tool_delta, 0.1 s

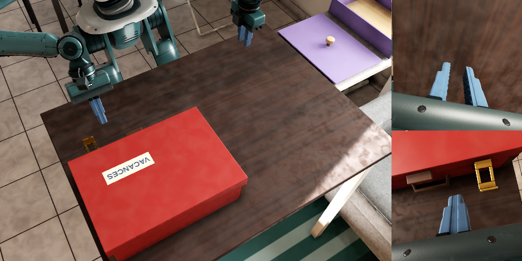R -257 795 620, 24 87 -42, -86 0 -51, 0. L 157 785 937, 0 100 0, 53 0 -85, 22. Base. Camera 924, 0 81 59, 100 0 0

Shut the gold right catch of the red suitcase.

R500528502500499500500 L500500500 B500500500
